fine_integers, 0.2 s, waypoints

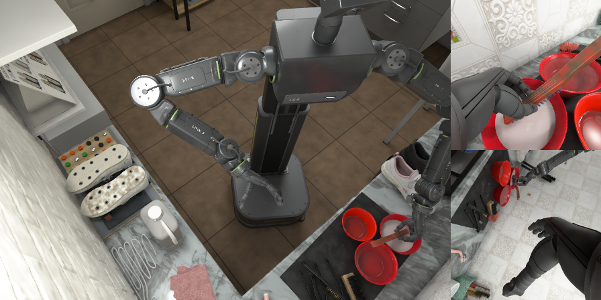R 421 -198 326, 91 0 -43, 0 100 0, 81, tips 13 -19 99, 18 97 100, 4 98 101, -11 98 98, -24 95 80. L 493 338 87, 10 -52 -85, -96 -27 4, 14, tips 15 -26 105, 19 -52 106, 5 -52 105, -9 -36 47, -18 -35 43. Base. Camera 742 -340 1271, -49 4 -87, 9 100 0
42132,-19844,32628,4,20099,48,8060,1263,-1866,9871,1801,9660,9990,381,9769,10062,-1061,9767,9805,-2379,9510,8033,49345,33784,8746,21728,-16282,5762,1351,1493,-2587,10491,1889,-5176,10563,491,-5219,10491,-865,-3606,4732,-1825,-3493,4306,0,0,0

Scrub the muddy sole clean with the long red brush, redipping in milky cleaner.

42101,-19861,32636,-4,20097,37,8020,1312,-1878,9872,1798,9674,9983,385,9771,10058,-1060,9755,9836,-2301,9566,7981,49137,33744,8778,21739,-16276,5758,0,1687,-4990,9583,1756,-3790,10064,486,-4240,10042,-893,-3541,4707,-1791,-3494,4300,-7,8,2
